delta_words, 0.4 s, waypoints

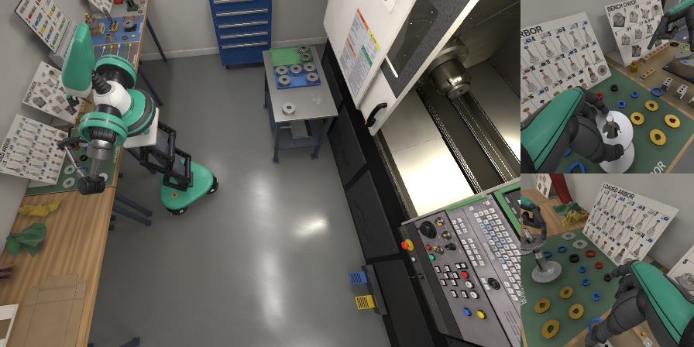R -1292 1165 1089, 34 86 -38, -75 0 -66, 72, tips 15 -12 123, 15 105 124, 6 44 75, -10 40 66, -21 39 60. L -1197 1181 809, 13 87 48, 97 -1 -24, 39, tips 15 -9 125, 15 -81 126, 6 -45 63, -10 -43 56, -22 -42 51. Base. Camera 1361, -2 90 43, 100 2 0

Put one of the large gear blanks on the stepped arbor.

R right 0t500500500i501500501m500499500r500500500l500500500 L down 28 tipaway 0 close 16t501479498i502521497m500500500r500500500l500500500
